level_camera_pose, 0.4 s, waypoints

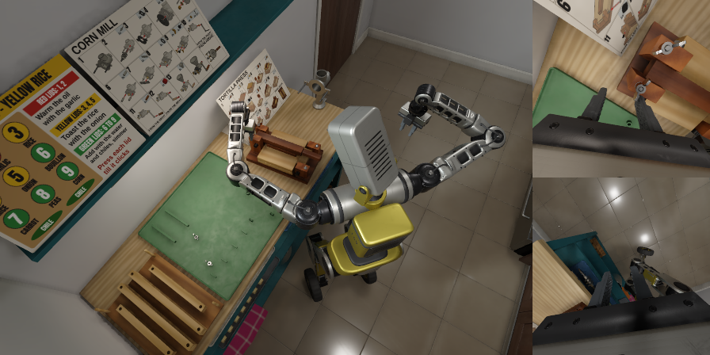R 507 1062 806, -1 100 0, 66 0 -75, 34. L -206 1118 864, -2 100 7, 98 4 -22, 50. Base. Camera 1279, -8 87 49, 100 9 0
R627766451499600500566500425034 L448780466498600507598504478050 B500500500

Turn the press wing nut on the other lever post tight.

L444780474497600506599504488050
